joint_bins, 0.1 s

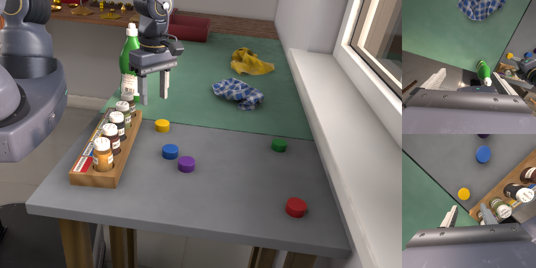R joints -28 33 -11 107 -20 48 84, 428 -102 891, 1 -2 -100, -78 -63 0, 54. L joints -19 19 3 80 -20 89 23, 451 158 1111, 0 0 -100, 0 -100 0, 110. Torso joints 477. Base. Camera 415 -882 1259, 15 84 -52, 99 -13 8

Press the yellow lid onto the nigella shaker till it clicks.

133 135 129 125 129 122 123 124 128 128 128 128 128 128 128 255 128 128 128 128
